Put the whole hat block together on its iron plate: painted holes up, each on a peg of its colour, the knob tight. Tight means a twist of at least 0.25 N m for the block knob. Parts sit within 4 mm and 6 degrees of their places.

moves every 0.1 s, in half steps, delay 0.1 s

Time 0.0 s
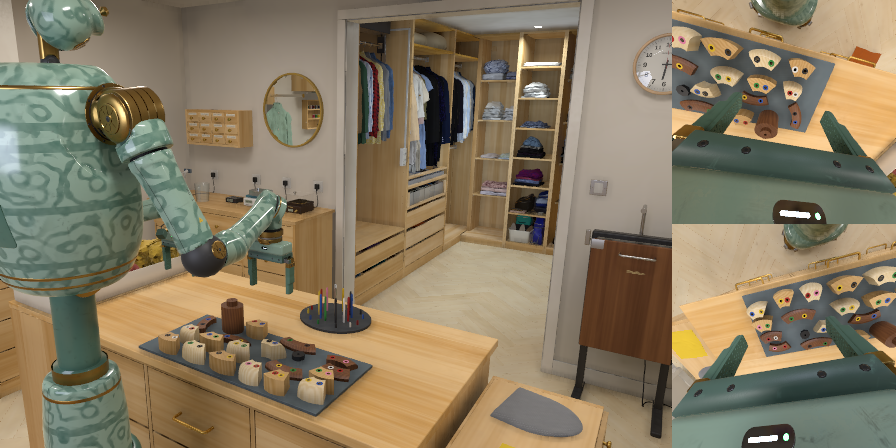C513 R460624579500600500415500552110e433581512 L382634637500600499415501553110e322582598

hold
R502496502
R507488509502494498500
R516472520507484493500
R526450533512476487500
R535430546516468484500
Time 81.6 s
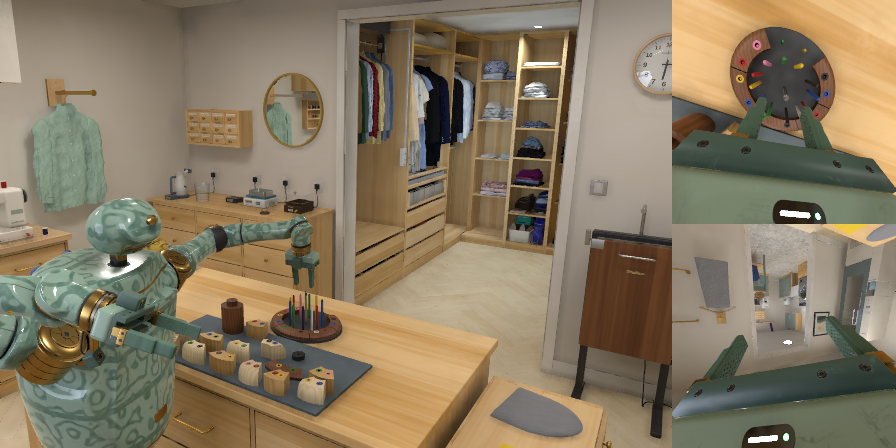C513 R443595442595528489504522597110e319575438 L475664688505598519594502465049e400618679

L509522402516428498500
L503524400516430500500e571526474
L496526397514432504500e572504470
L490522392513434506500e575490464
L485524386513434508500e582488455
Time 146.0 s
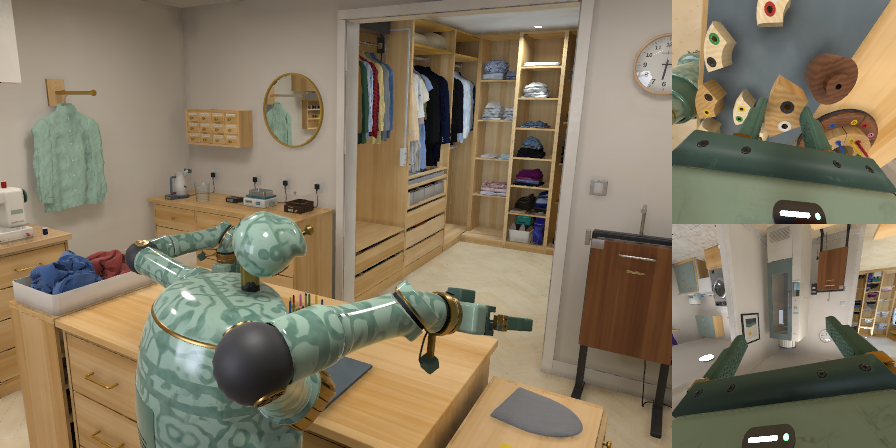C513 R574595465582528550443522579110e478575386 L417663657500600499536501593046e368611604

L615490537502488498500e582522576
L615494537500488498500
L614496539500488498500
L612500539502488500500
L611502537502488500500
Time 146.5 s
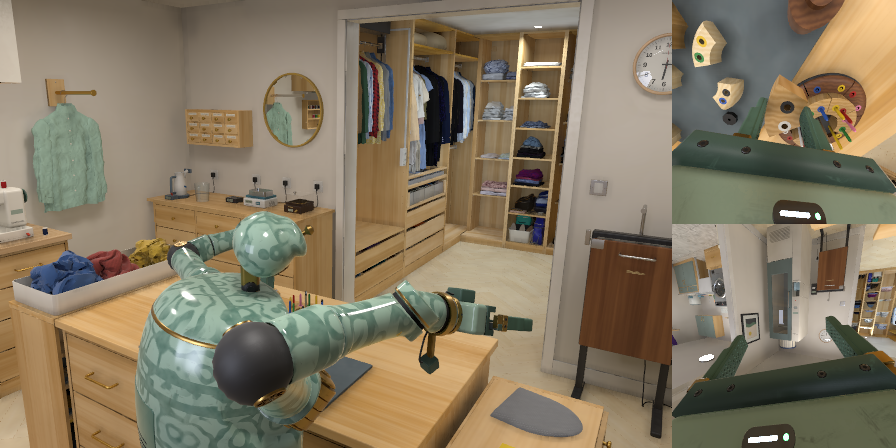C513 R574595465582528550443522579110e478575386 L448662668500600499524501597046e391618624

L599504533502488500500
L581508529502490500500
L558514521
L537516514502498498500
L515510508502498498500e516498504
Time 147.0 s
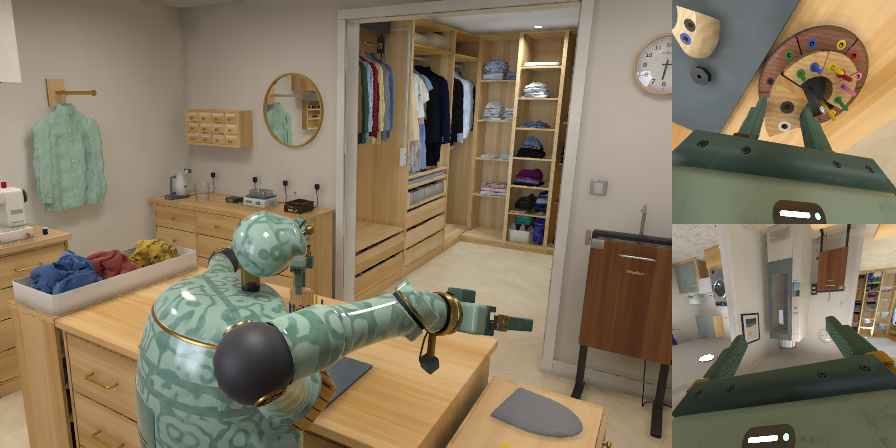C513 R574595465582528550443522579110e478575386 L473664675499600499515501599046e417625633

hold
hold
hold
hold
hold
hold
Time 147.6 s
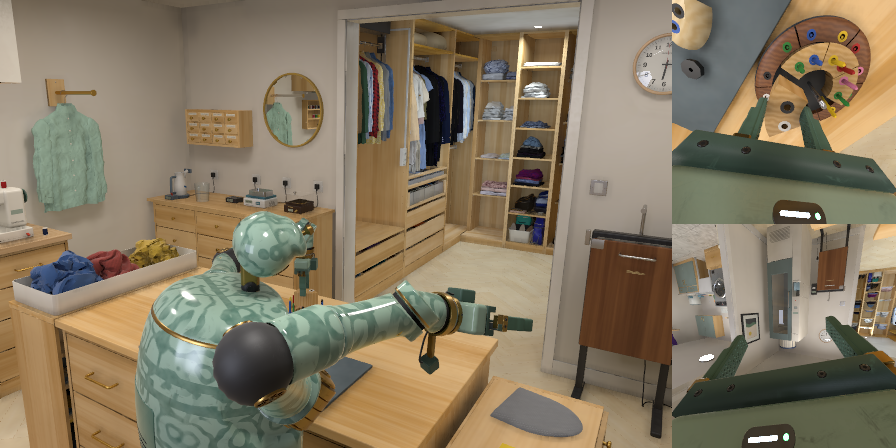C513 R574595465582528550443522579110e478575386 L475666676500600500514500599046e419625633

L498498502
hold
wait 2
L500502498
L502506496
L502506496502500502500
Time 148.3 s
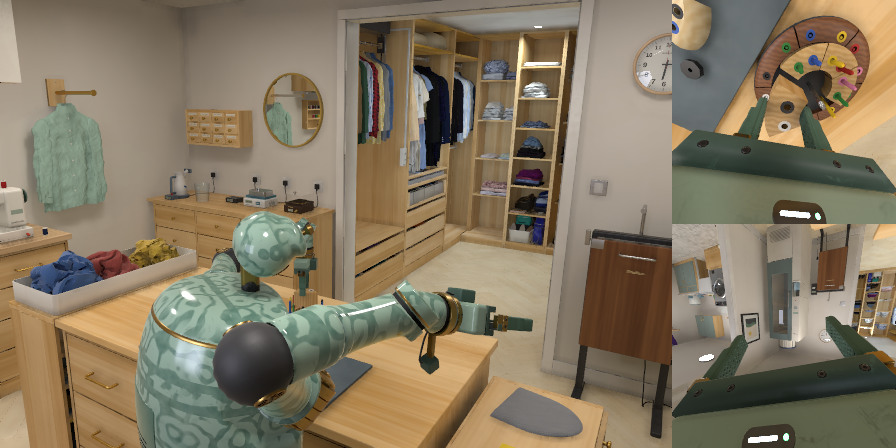C513 R574595465582528551443522579110e478575386 L475666676500600500514500599046e419625633

L500506498
L500508498
L500508498
L500508500
L500508500
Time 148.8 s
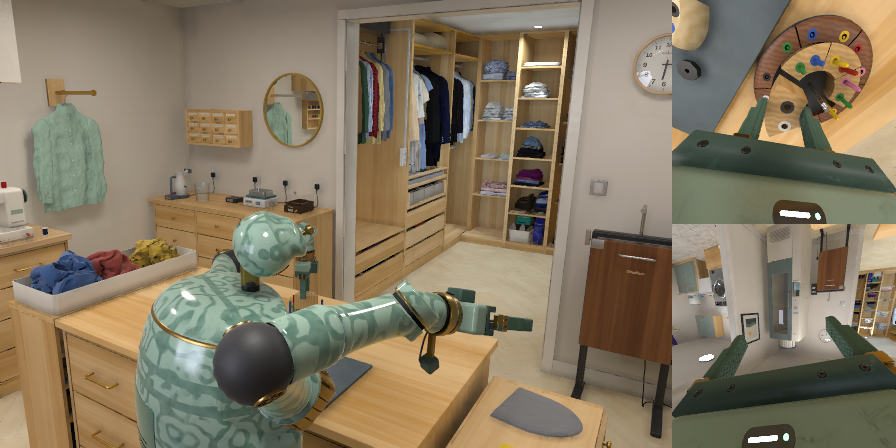C513 R574595465582528551443522579110e478575386 L475668676499600500514500599046e419625633

L500508498
L498506498
L498504500
hold
L500500500
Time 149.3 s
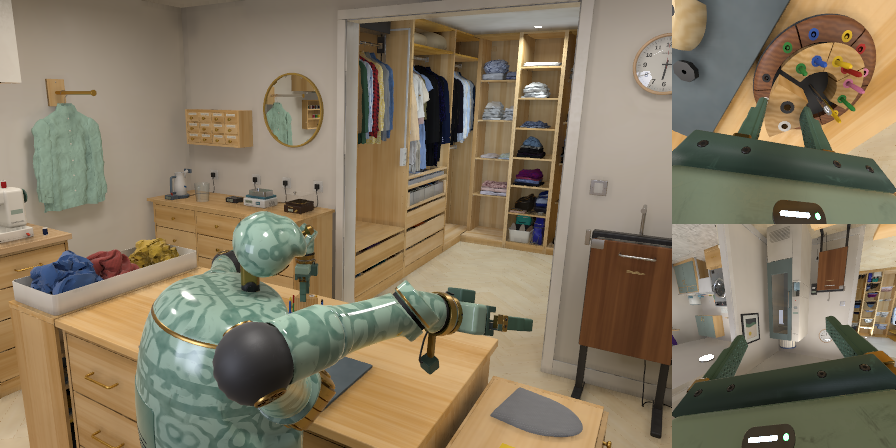C513 R574595465582528551443522579110e478575386 L475670676499600500514500599046e418626633

hold
hold
L500510498
L500522498
L500540498
L500552500
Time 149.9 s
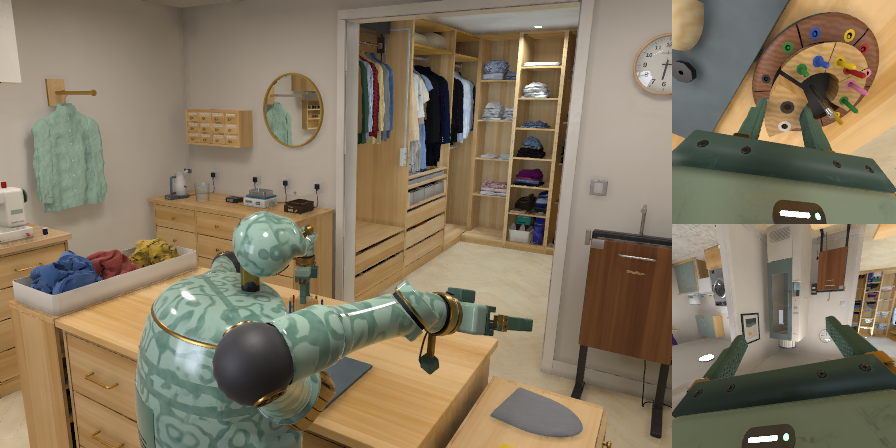C513 R574595465582528551443522579110e478575386 L476673676499600500514500599046e418627633

L500554502
L500548504
L500538502
L500528500
L500522498
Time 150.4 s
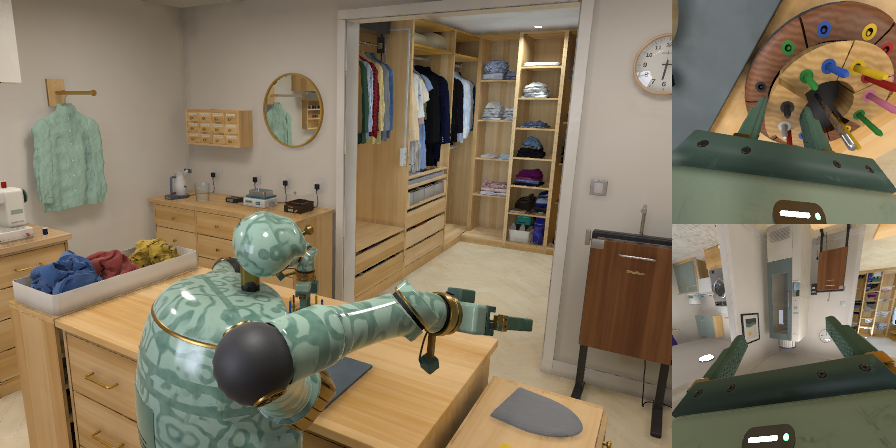C513 R574595465581528551443522579110e478575386 L475687676499600500514500599046e418632632

L498520496
L498514496
L500508498500500500514
hold
hold
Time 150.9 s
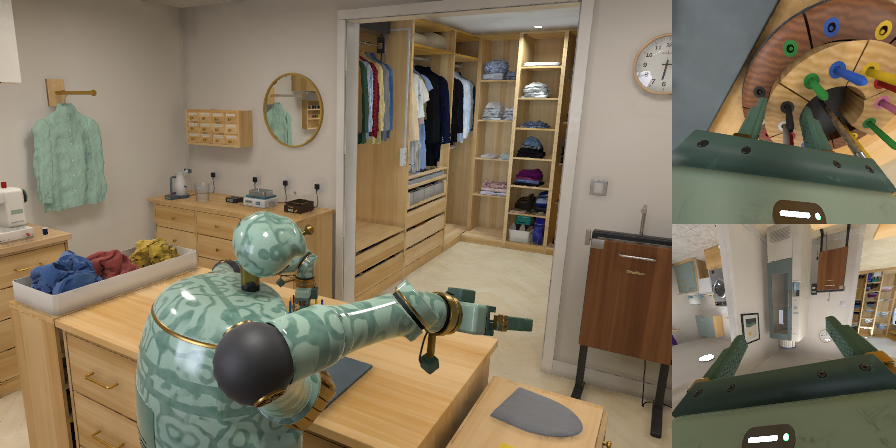C513 R574595465582528551443522579110e478575386 L475692676499600500514500599051e418633632

hold
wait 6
L498472500
L498444500
L498416498
L494406495500504500500
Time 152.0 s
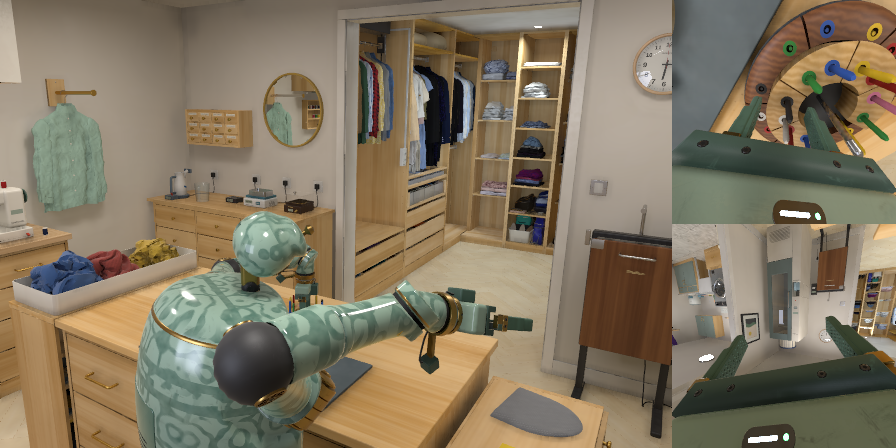C513 R574595466582528550443522579110e478575386 L475686676499600500514500599060e417631632

L473428489500528502500
L452462478501556506505
L440484475503570508500
L438494475503576508500
L442500477503576506500
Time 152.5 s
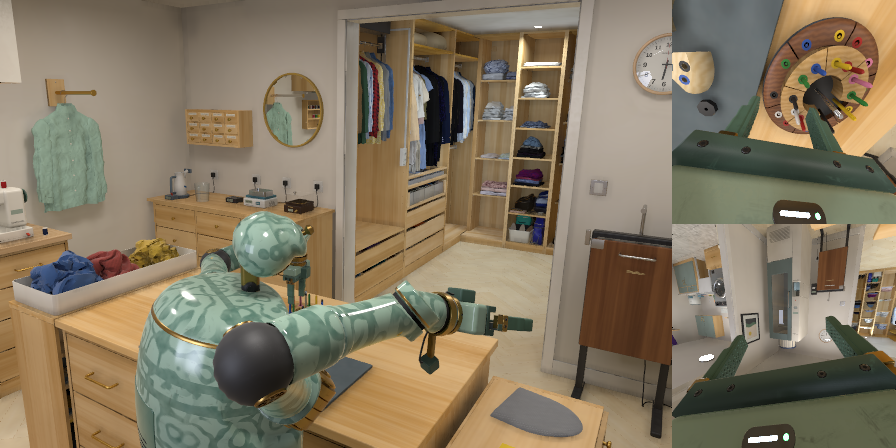C513 R574595465582528551443522579110e478575386 L467670672497600503547499588065e408624631

L446504480503576506500
L450504482506576505500
L454506481506576505500
L460506481508576503500
L464506480508574501500
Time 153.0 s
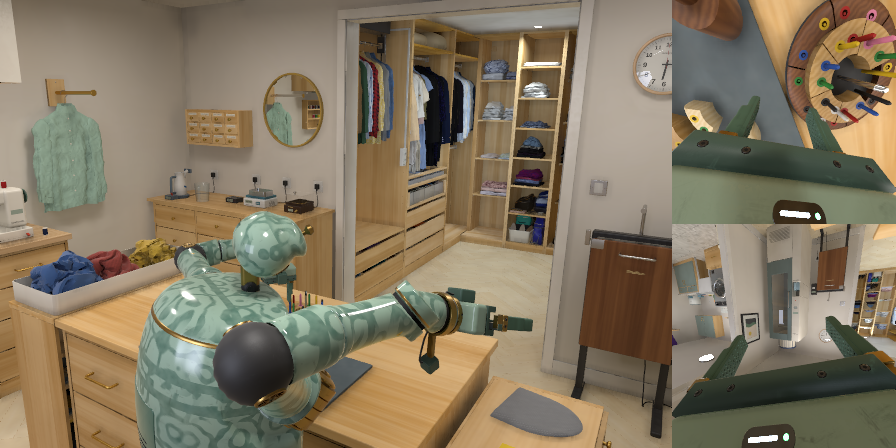C513 R574595465582528551443522579110e478575386 L452671666496599511594500534065e391618624

L468506476506574501500e448482464
L471508475506574501500
L475508471506576499500
L478510465506576497500
L478508459507576495500
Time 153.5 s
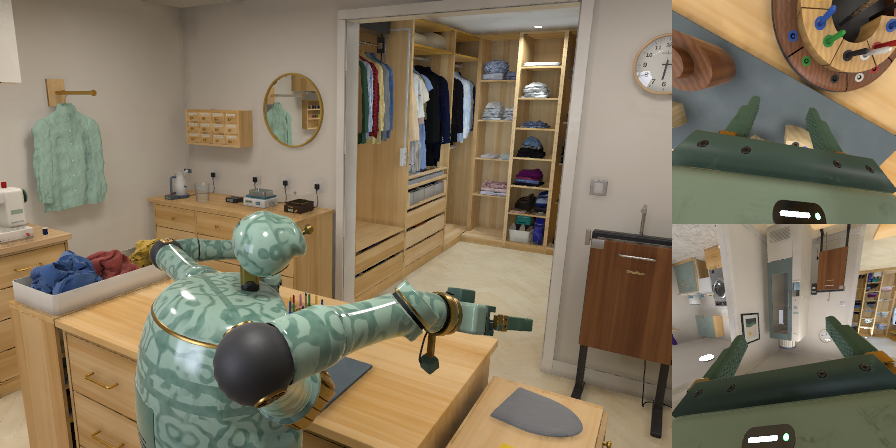C513 R574595465582528550443522579110e479575386 L444673660507598517593500463065e377612614

L479508455507574495500e459488453
L480510447505576494500e459494451
L480510441505576494500e463496452
L477510435503576494500e462494447
L472510430501576492500
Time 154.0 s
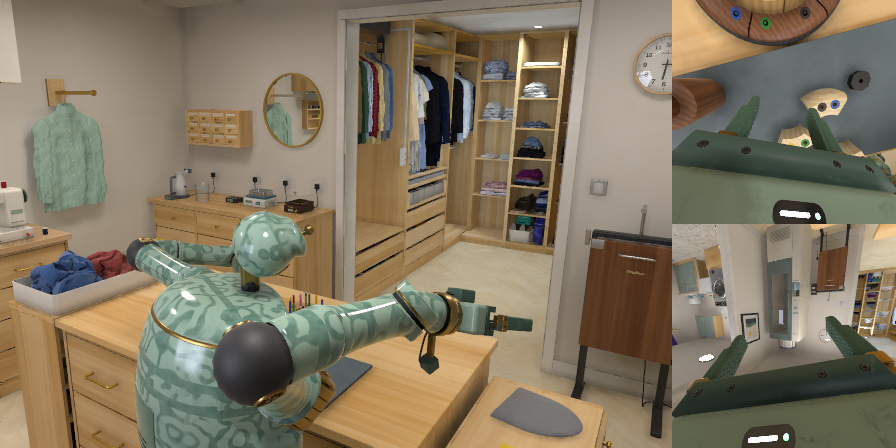C513 R574595465582528551443522579110e478575386 L438676647523597512545500411065e366608601

L466510426499576492500
L463510421499576492500
L455512418499576494500e476492445
L449512416497576494500e478492445
L449510422496568496500e485486452
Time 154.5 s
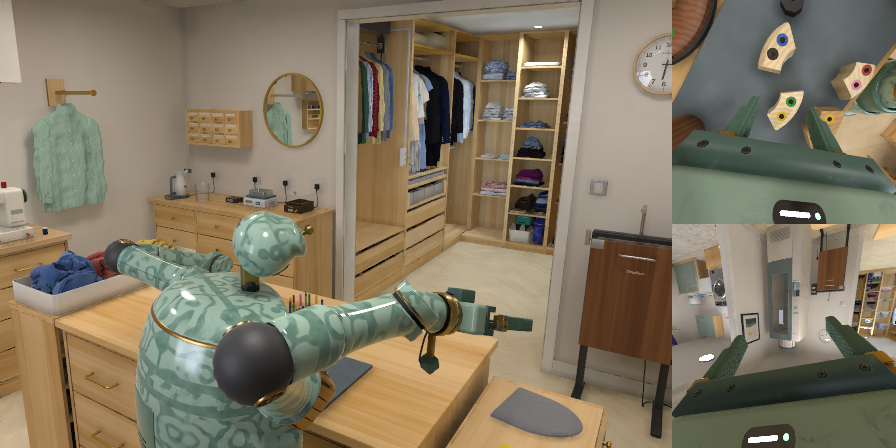C513 R574595465582528551443522579110e478575386 L428679626532594492475501403065e358606586

L449508432496558496500e492480461
L458506449494546497500e495482473
L468504464496532500500
L482504482498516502500
L493500495498506502500
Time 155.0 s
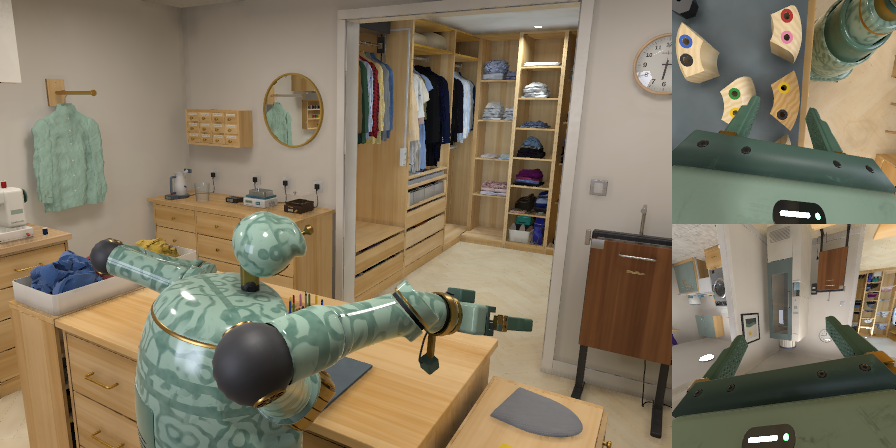C513 R574595465582528551443522579110e478575386 L417681610528593475432501427065e355602575

hold
hold
L502516500500496500500
L504532500500494500500
L504538500
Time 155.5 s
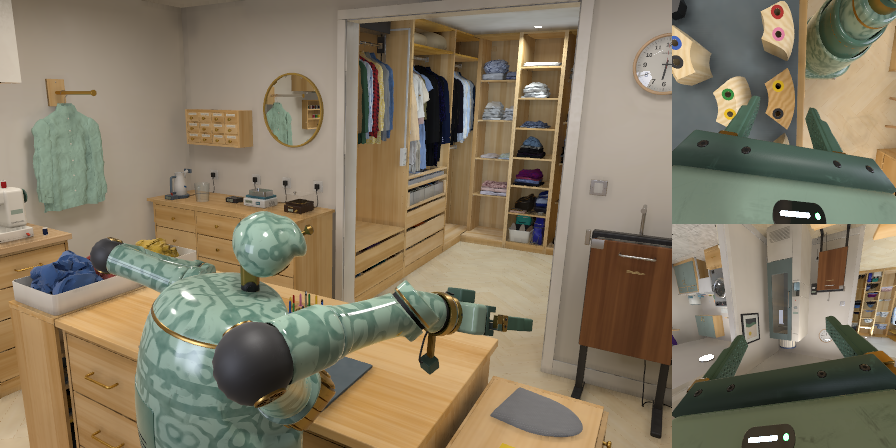C513 R574595465582528551443522579110e478575386 L416682609527593474431500428065e355602576

L502536500500498500500
L500528500
L500518500
L500508500
hold
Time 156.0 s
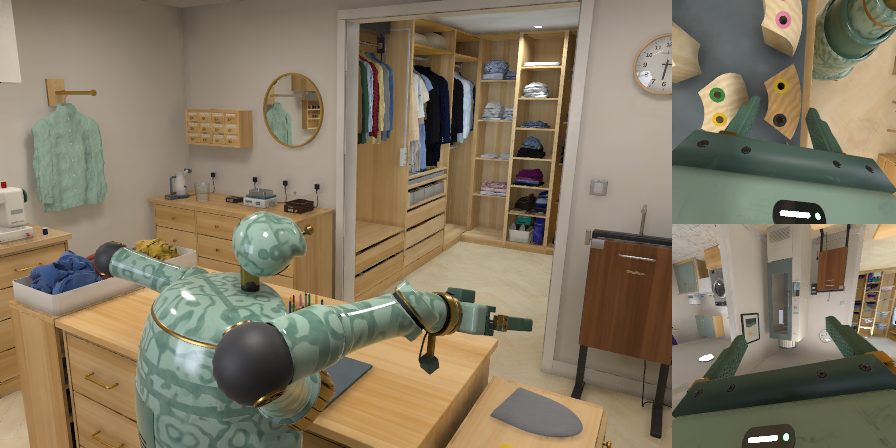C513 R574595465582528551443522579110e478575386 L417691609528593474432500427065e355605579

hold
hold
hold
L500500500500500500467
hold
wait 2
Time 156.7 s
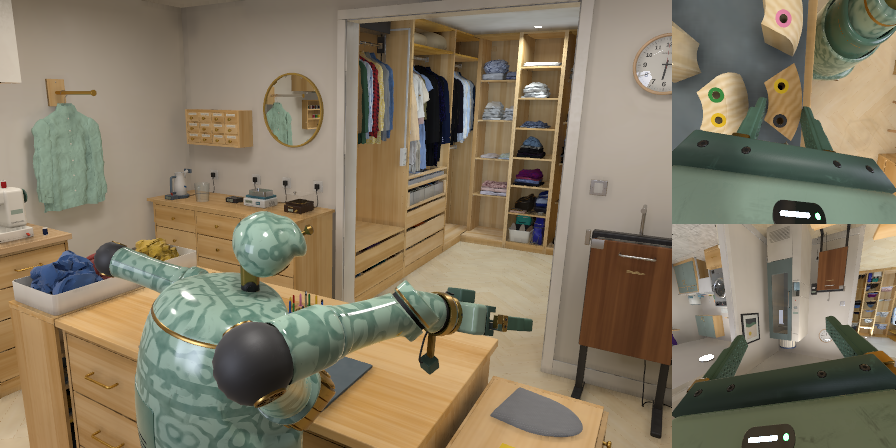C513 R574595465582528551443522579110e478575386 L417691609528593474432500427044e355605580

hold
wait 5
L500480500e497498490
L500460500e498490484
L500442498e499478478
L506430503500496500500e500476480
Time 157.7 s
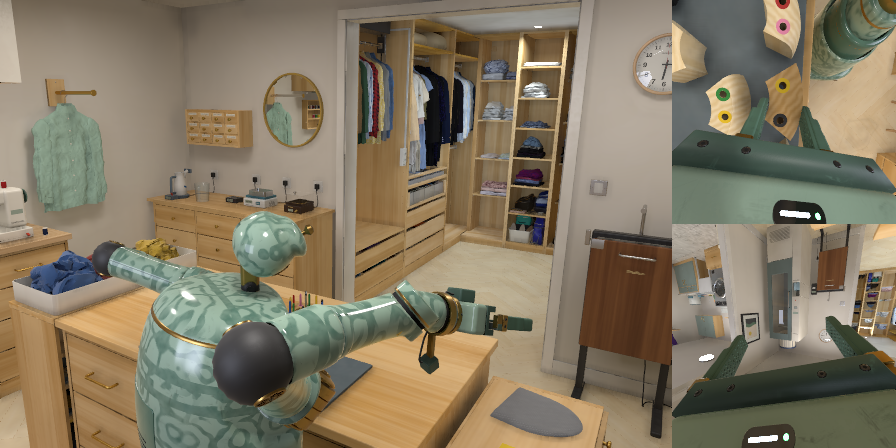C513 R574595465582528550443522579110e478575386 L417685610528593475432500426043e355604578

L534434524500480500500e504492504
L563442549500462500500e510506537
L583452568500450498500e517516560
L590458579500444498500e524518571
L589462583500440498500e532518576
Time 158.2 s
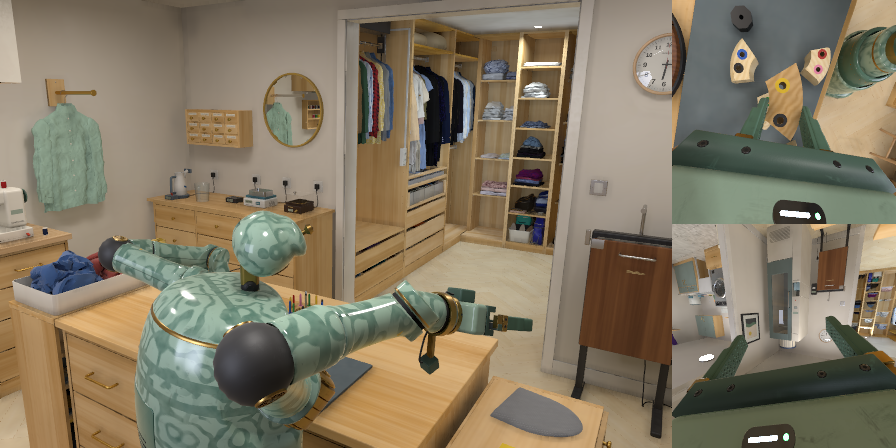C513 R574595465582528550443522579110e479575386 L431670621533593484457499410043e357602582

L587466586502438498500e538514577
L582468590502436498500e544512577
L580468592502434498500e550514576
L578470595502432498500
L576472597502430498500
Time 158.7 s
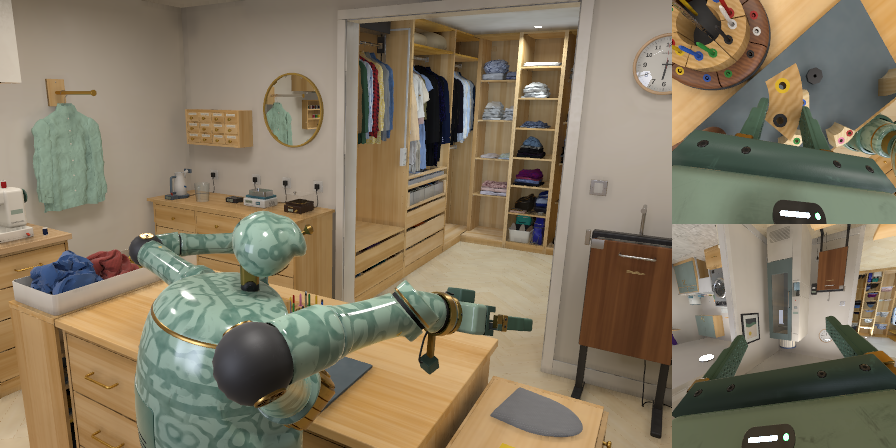C513 R574595465582528550443522579110e478575386 L453661644536593505515499401043e369606604

L571472599502428498500
L564474596504428498500
L558478593504428498500
L552480588504428498500
L547484584502426500500
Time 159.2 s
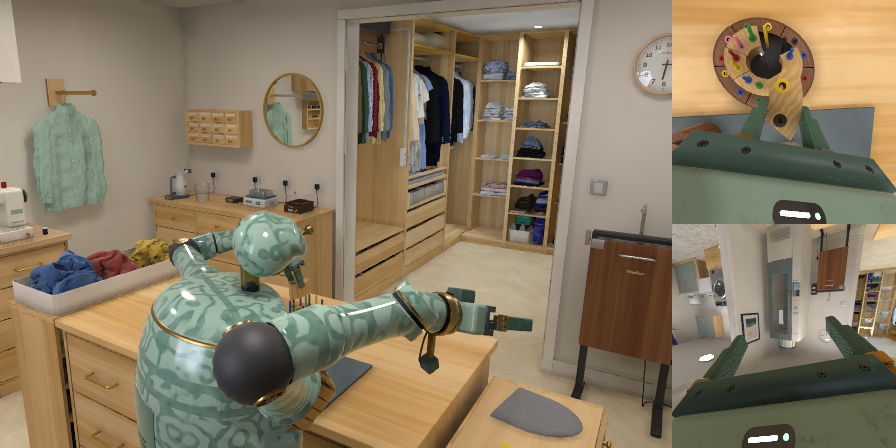C513 R574595465582528550443522579110e478575386 L471655670525593527573500432043e390614623

L544490577502426500500e614552541
L543496567502426500500e611526529
L539498561502426500500e608502520
L538506555502428500500e603488512
L537516548504430500500e602480506
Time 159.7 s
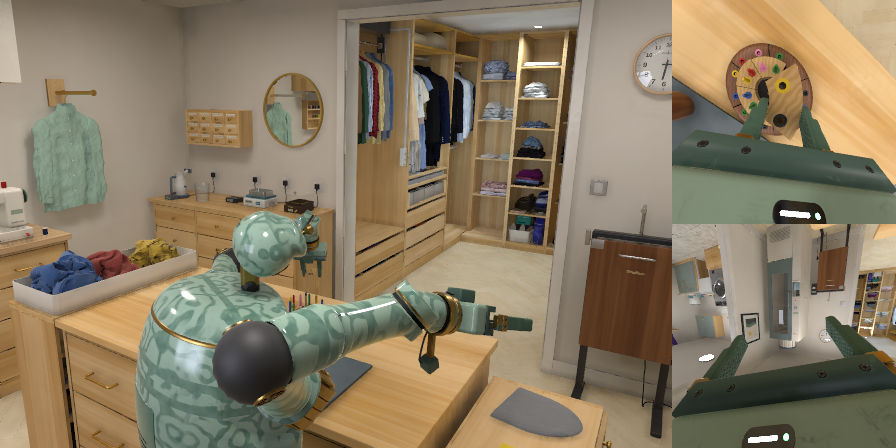C513 R574595465582528550443522579110e478574387 L483653689502593536600500494043e419625633

L532534536504440502500e589486498
L525548527504452502500e571496492
L514548516504470500500e543502495
L505538507502488500500e516506498
Re502506496 L500522502e502504500
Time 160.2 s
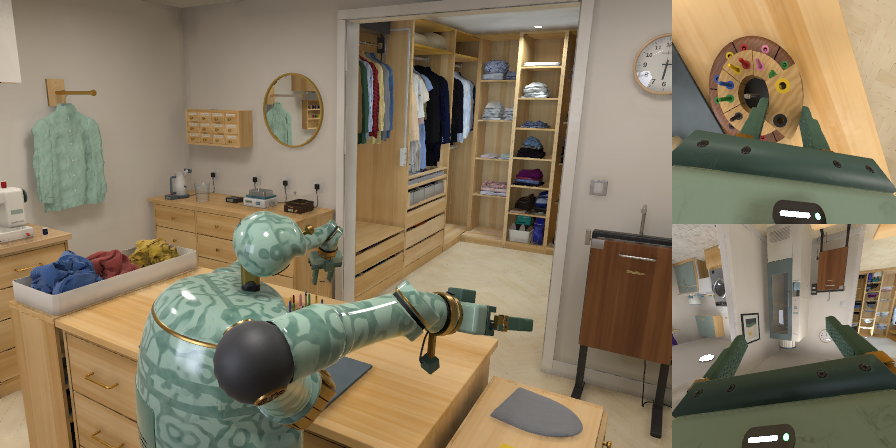C513 R574595466582528550443522579110e478574387 L490664696485593535593501537043e441622633

L500506500500498500500
L500498500
hold
hold
hold
hold
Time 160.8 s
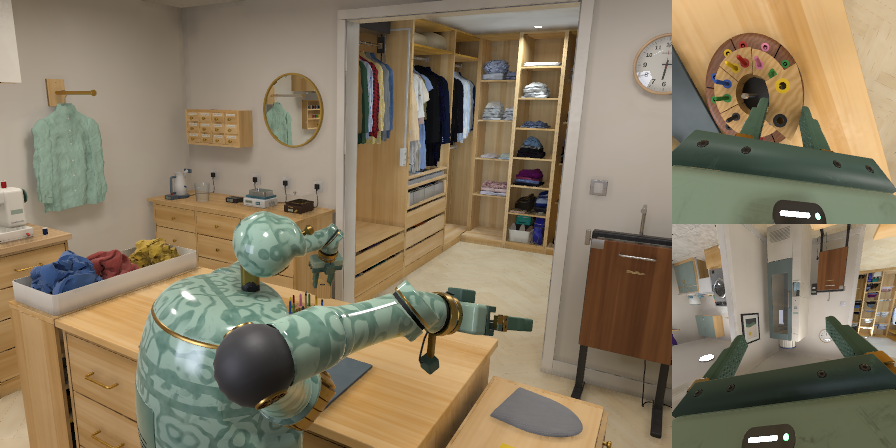C513 R574595465582528550443522579110e479575386 L490666696485593534592501538043e441623632

L498498500
hold
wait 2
L500500500
L500504500502500498500
L500506500
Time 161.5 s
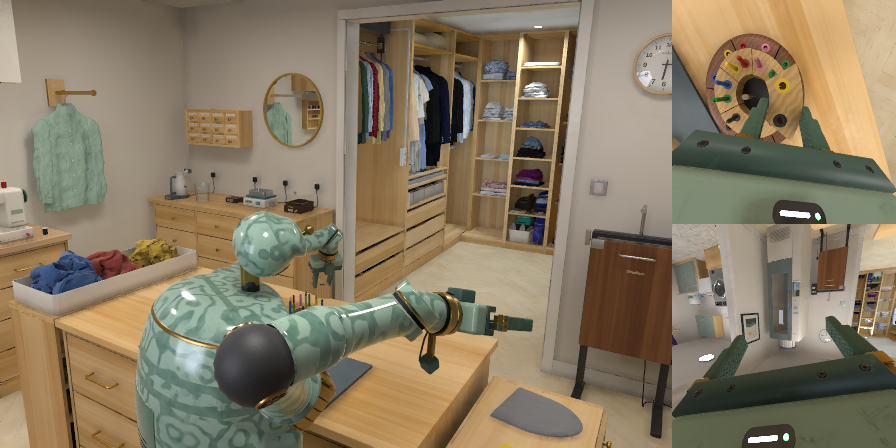C513 R574595465582528551443522579110e479575386 L489666697485593535592501538043e441623632

L498506500
L500506498e496494500
L500508498e500492502
L500508500e500496500
L500508500e500498500
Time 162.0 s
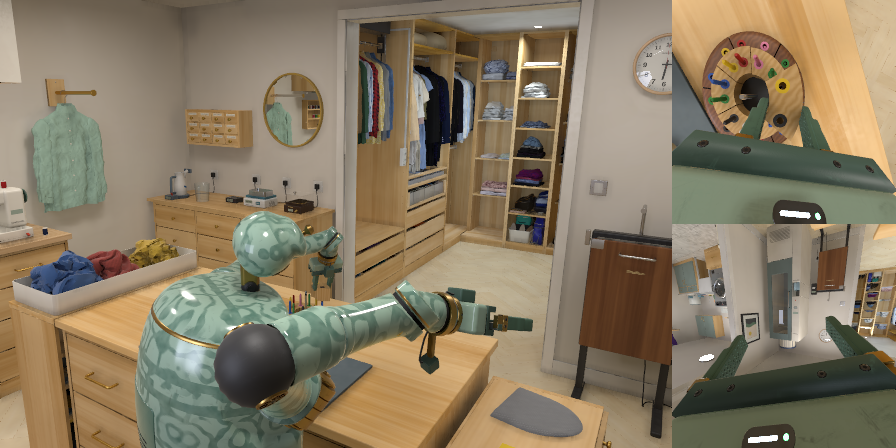C513 R574595465582528551443522579110e479575386 L489669697485592535592500539043e440623633

L500506498e496498500
L500506498e496498500
L498504500
L498502500
hold
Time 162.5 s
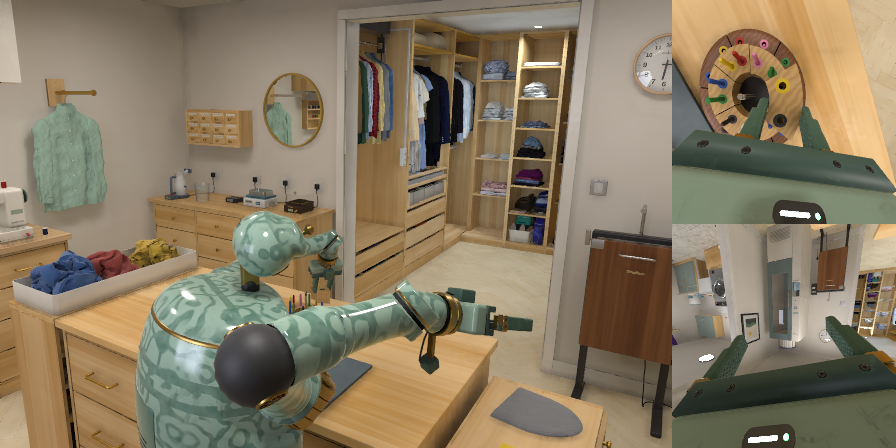C513 R574595465582528551443522579110e479575386 L489671697486592535592500538043e440622633

hold
hold
L500508500
L502522500
L502538500e504508500
L500552500
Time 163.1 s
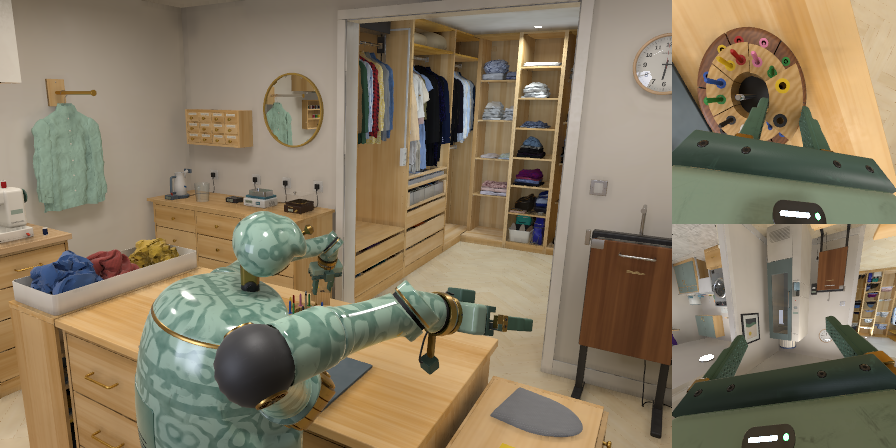C513 R574595465582528551443522579110e479575386 L489673697486592535592500538043e440623633

L498554498
L496550498
L496538498
L498528500
L502522500
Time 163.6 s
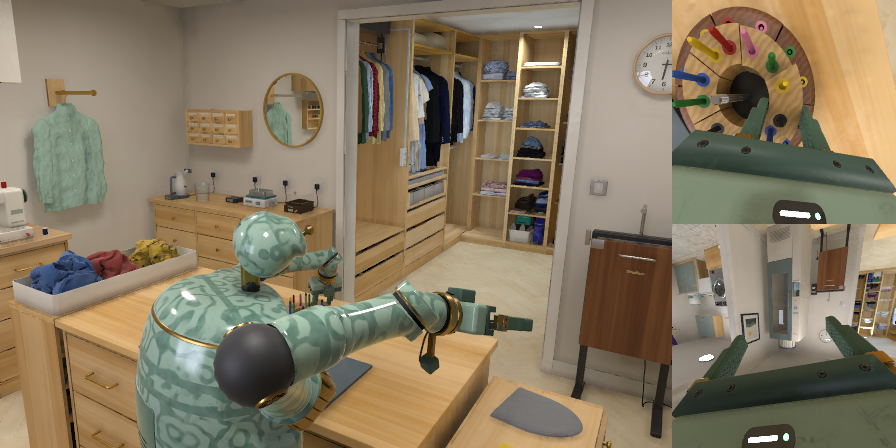C513 R574595466582528550443522579110e479575386 L489687696486592535592500538043e440628632

L504518500
L504512500
L502508500500500500515
L502504500
hold
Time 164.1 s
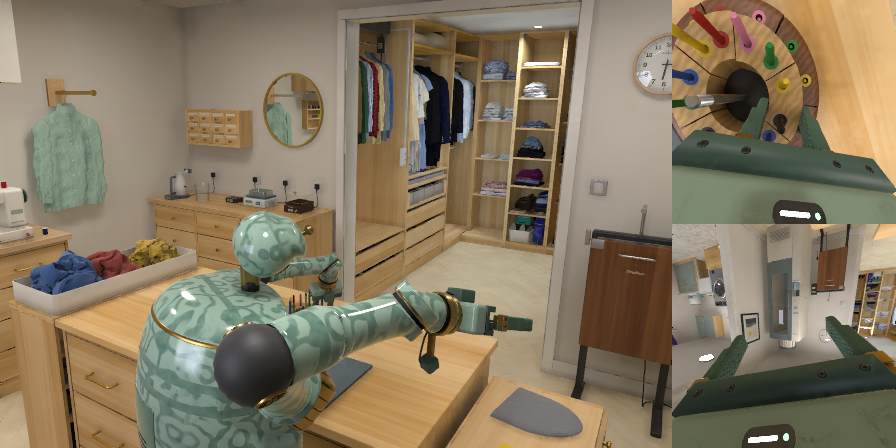C513 R574595465582528551443522579110e479575386 L489692697485592535592500539045e442631632

hold
hold
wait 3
L500494500
L498476500
L498454500
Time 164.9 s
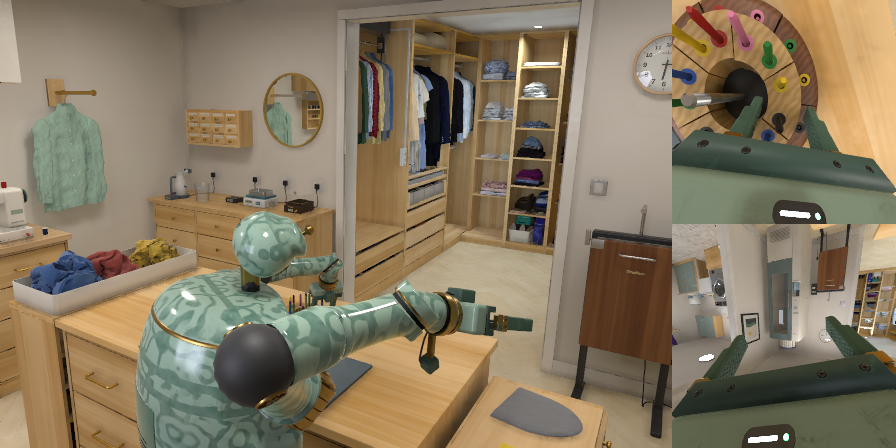C513 R574595465582528551443522579110e479575386 L490691697485592535592500539058e442631632

L500430498
L500412498
L498404500
L490402497498498500500
L456426483496494498500
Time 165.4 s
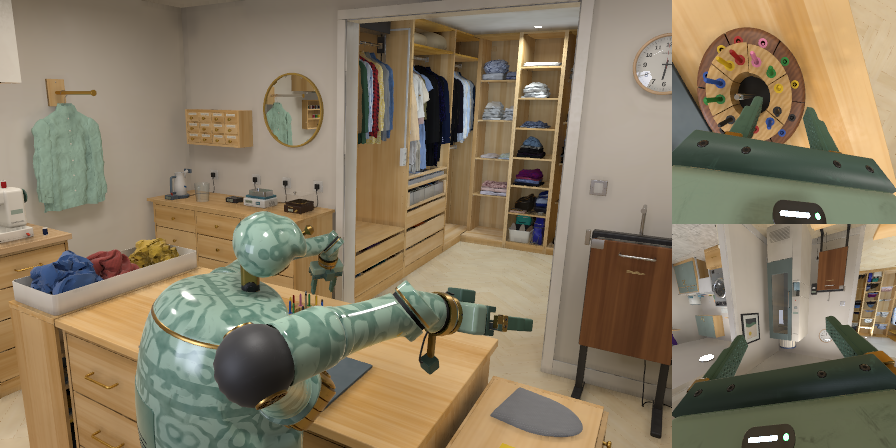C513 R574595465582528550443522579110e479575386 L490669697486592535592500538058e440622633

L415454468492488497517
L390478461490484497500
L382490456489482495500
L379498452489480495500
L379502452489480495500
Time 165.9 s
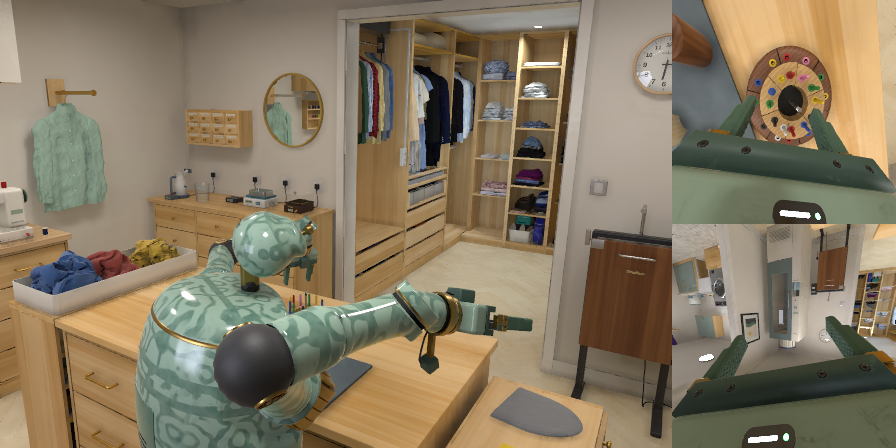C513 R574595466581528551443522579110e479575386 L465660688486595527587499550075e416617633

L379506452487482494500
L379508452487482494500
L381512452489480493500
L380514454489480493500
L380516454489480493500
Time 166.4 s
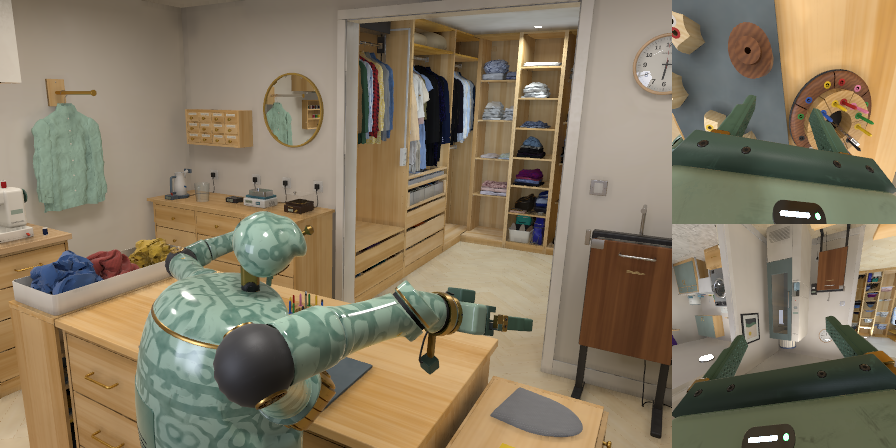C513 R574595465581528551443522579110e479575386 L432661675488598515577499564075e387621622

L380520454489480493500
L382522454491480493500
L382526454491480493500
L384534457491480491500
L390542459491480491500
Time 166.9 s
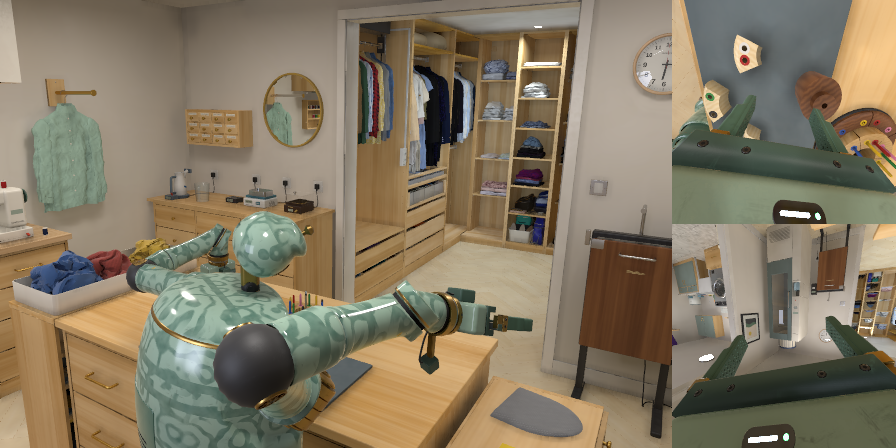C513 R574595465582528551443522579110e479575386 L400667663494600505563500577075e366624602

L407548467493484493500
L428552476495488493500e479530453
L456548483496492496500
L477540491
L492522497500498500500
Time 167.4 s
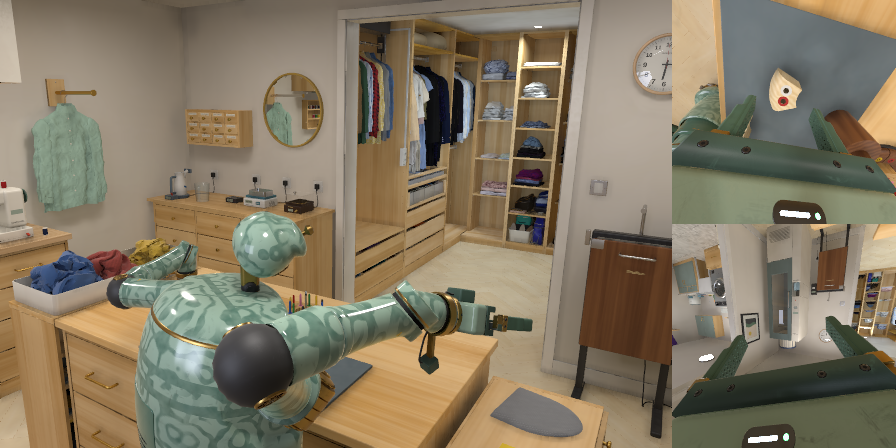C513 R574595465582528551443522579110e478575386 L380680656500600500554500584075e358631588

hold
L500500500
hold
L500504500
L500522500500500502500
L500544500
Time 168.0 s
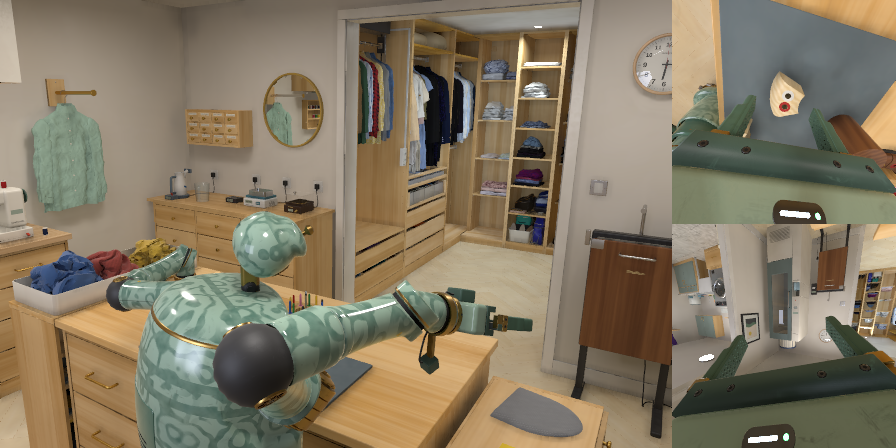C513 R574595465582528551443522579110e478575386 L380683656500600500553500585075e357632587

L500558502502498500500
L500560500e506536497
L500546500500500500500e506528499
L498530500e502510498
L500514500
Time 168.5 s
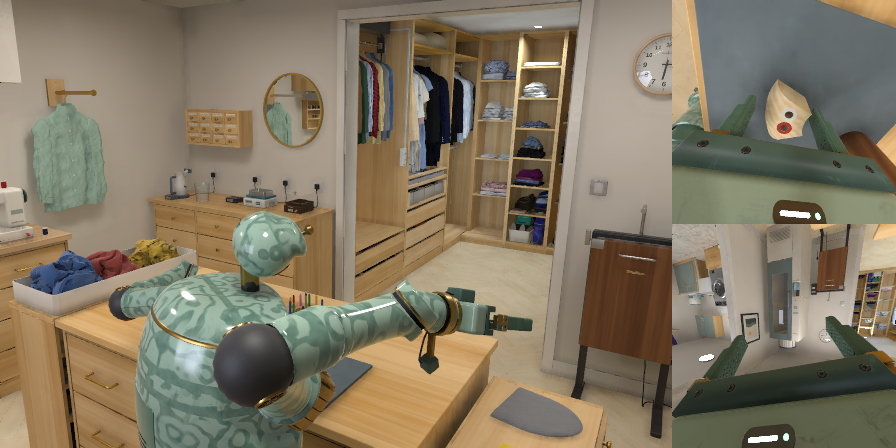C513 R574595465582528551443522579110e479575386 L379697656500600500552500585075e359639587

hold
hold
hold
L498498500500500500464
hold
L500500498
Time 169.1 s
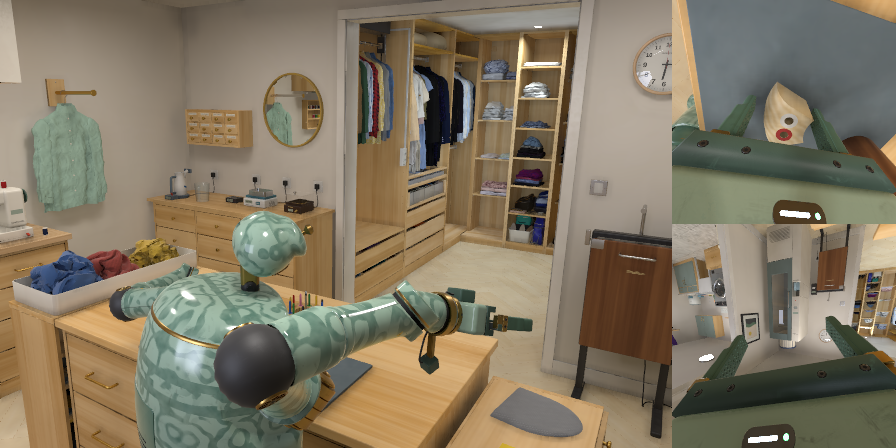C513 R574595465582528551443522579110e479575386 L379699656500600500552500585064e359639587

hold
L500500500
hold
hold
L500474500
L502444500
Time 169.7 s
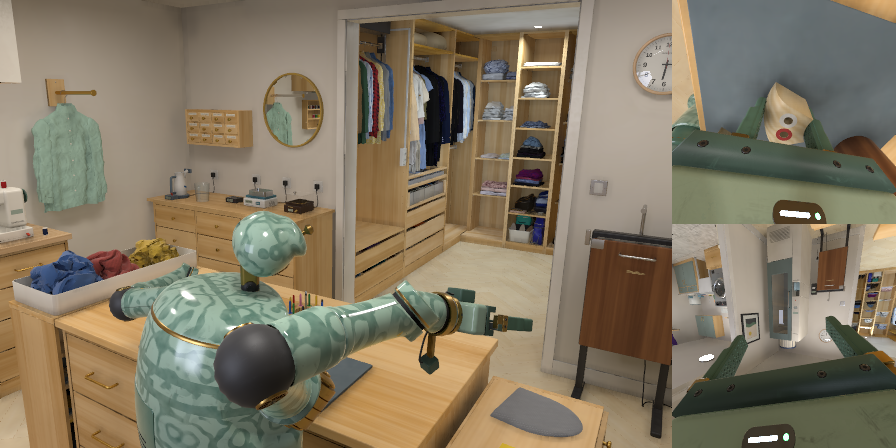C513 R574595465582528551443522579110e479575386 L379698656500600500552501585049e359639587

L514418502500496500500
L532404506500492500500e502462518
L559410513500484500500
L585426518500476500500
L602442522498472500500
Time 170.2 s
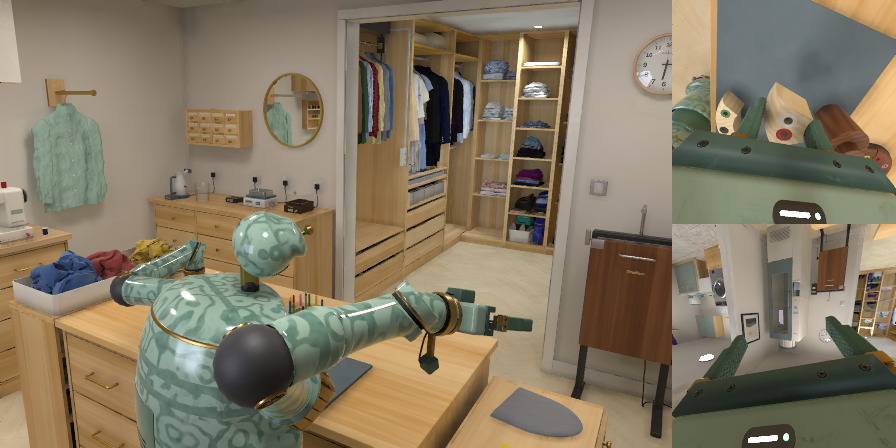C513 R574595465582528550443522579110e479575386 L389676658499600501544500590049e359630591

L608456522498470500500
L614470523500468498500e550500570
L616480523500468498500e559506569
L618486525500466498500
L618492525500466500500
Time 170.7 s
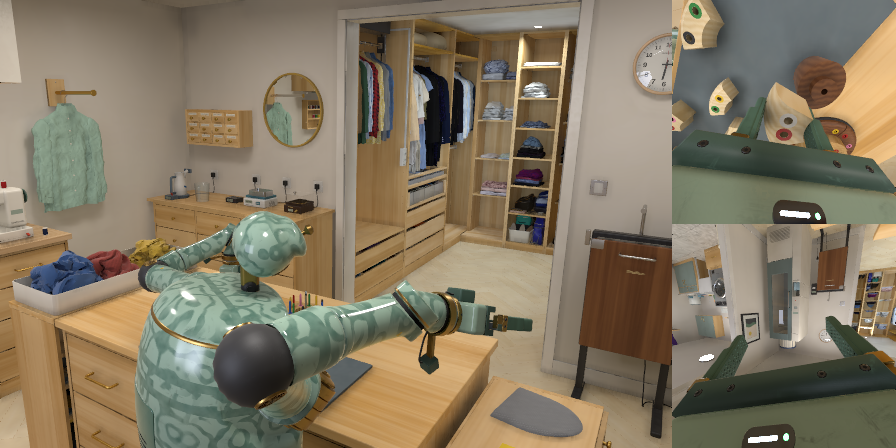C513 R574595465582528550443522579110e479575386 L420667664499600499516501599049e371627609

L618494524502468500500
L618498524502468498500
L618504525502468498500
L618508525500468498500
L616510525500468498500
